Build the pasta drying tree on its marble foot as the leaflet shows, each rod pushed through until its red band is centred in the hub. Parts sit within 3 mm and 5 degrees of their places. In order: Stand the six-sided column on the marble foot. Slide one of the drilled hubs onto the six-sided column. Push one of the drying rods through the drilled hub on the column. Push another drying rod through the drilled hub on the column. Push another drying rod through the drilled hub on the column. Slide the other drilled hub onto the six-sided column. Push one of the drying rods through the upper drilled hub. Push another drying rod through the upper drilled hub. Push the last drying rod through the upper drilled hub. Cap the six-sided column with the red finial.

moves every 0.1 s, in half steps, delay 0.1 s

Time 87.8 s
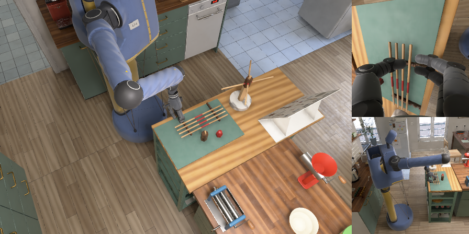C560 R513867461517593467454537580018t500479659i515520661m485520660e455727411

hold
R504512499
R507528496
R508534491499500498500
R508532491
R506530492e489522493
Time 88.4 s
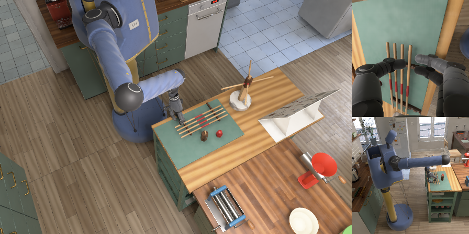C560 R514872460518593467454537580018t500479659i515520661m485520660e455731410

R504526494e492522494
R504520494e484532490
R503518495e475534487
R499510498e480526490
hold
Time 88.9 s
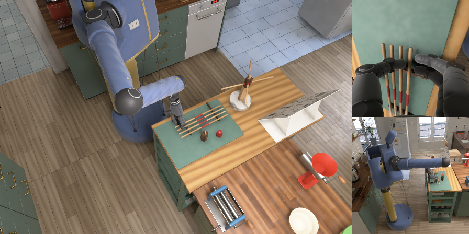C560 R516879457518593467454538580018t500479659i515520661m485520660e454738409

hold
R501498504
Rt500505500i500494500m500495500
hold
Rt500505500m500495500
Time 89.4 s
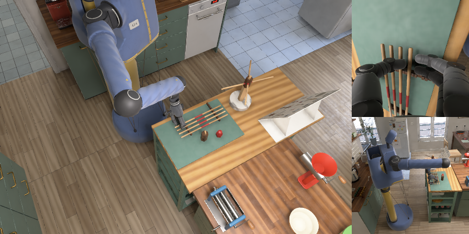C560 R516880457518593467454538580017t500480659i515519661m485520660e453739408

Rt500504500i500494500m500495500
Ri500494500m500495500
Rt500503500i500494500m500495500
Rt500499499i500500499m500494499
Rt500500499i500498499m500499500
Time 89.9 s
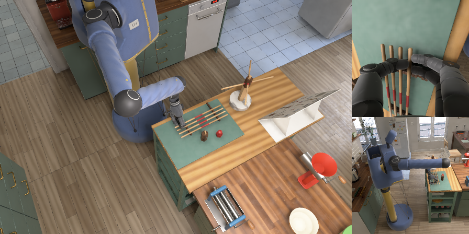C560 R516880457518593467454538580003t500485659i515511661m485512660e453739408

Rt500503497i500496497m500499498
Rt500504498
R499490503i500496498m500498499
R497474505t500505498
R495458512i500495498
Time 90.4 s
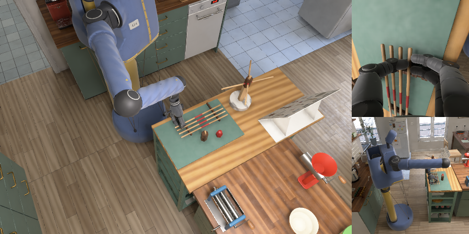C560 R516879457518593467454538580003t500485659i515510660m485511660e453739408

R490444522t500506497m500497498
R488440527i500494497m500496498
R488448527e502462506
R492466520t500507496i500493496
R497484509t500508496i500492496m500497499
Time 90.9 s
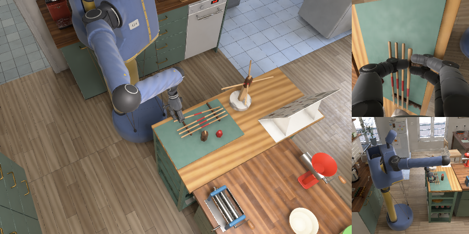C560 R513866462519593467454538580001t500485659i515510661m485508659e454729410

hold
Rt500509495i500490495m500497498
hold
Rt500510494i500488494m500497499
hold
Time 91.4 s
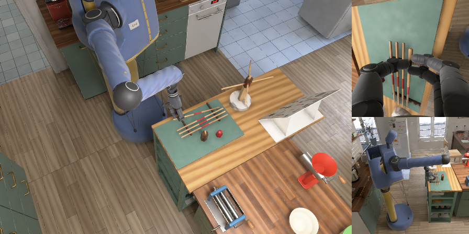C560 R513865462518593467454538580000t500487659i515511661m485504657e454728410

hold
Rt500511493i500486492m500498499
R504494513
R510486530t500512493i500485492m500498499
R519478553500500500500
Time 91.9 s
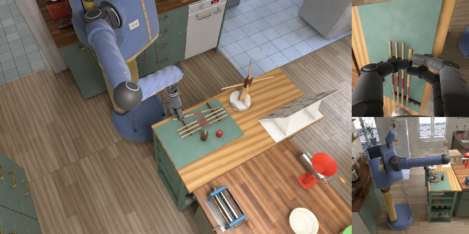C560 R513865463518593467454538580000t500487659i515511662m485502656e455728411

R526472576t500513492i500483491m500497499e573482538
R532470595503504497500e585480549
R534472607508512493500e584486553
R533476611515522487500i500482489e577468557
R532482614520528483500e569464558
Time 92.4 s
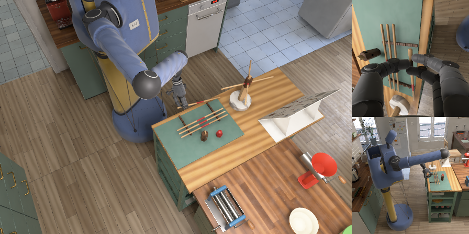C560 R520858484520593469458536583000t500488659i515512663m485501657e477723423

R530488614525534479500e554488546
R528496615529536480500e541518531
R528500615529536480500
R530504614532538481500t500511494i500481488
R533502616532538483500
